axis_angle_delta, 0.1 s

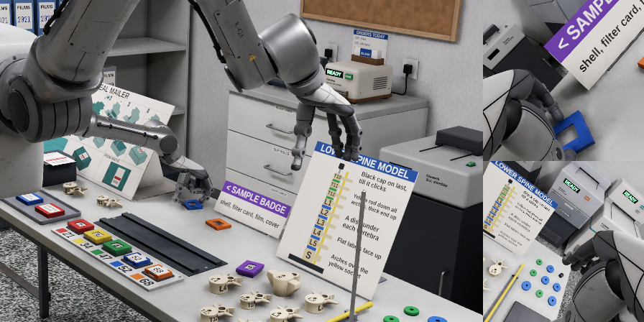R 487 -427 401, 0 0 -100, 100 0 0, 104, tips 9 -10 133, 25 112 135, 7 113 135, -11 113 131. L 811 358 9, 0 0 -100, -96 28 0, 24, tips 15 -21 122, 18 -75 123, 7 -47 79, -11 -43 70. Base. Camera -470 -1332 782, 62 73 -29, 77 -64 5

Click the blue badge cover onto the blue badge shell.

right position: 0.0 0.0 0.0
left position: 0.0 0.1 0.1; gripper: 0.9; thumb: 0.0 -0.5 -0.1; index: 0.0 0.4 0.0; middle: 0.0 0.0 -0.3; ring: 0.0 0.0 -0.3
base: 0.0 0.0 0.0
